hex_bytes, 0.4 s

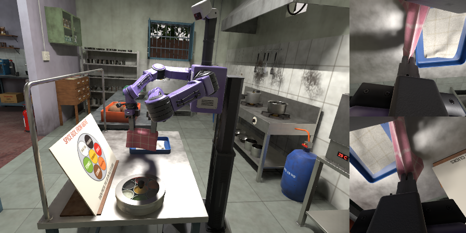R -229 400 1067, 4 100 0, -17 1 -98, 2. L -100 400 1047, -4 100 0, 17 1 99, 3. Base. Camera 573, 2 28 96, 100 -6 0

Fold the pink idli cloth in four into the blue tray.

8446797F88037F96E7F7B7D3A297EF8107FB6E1F67800800800
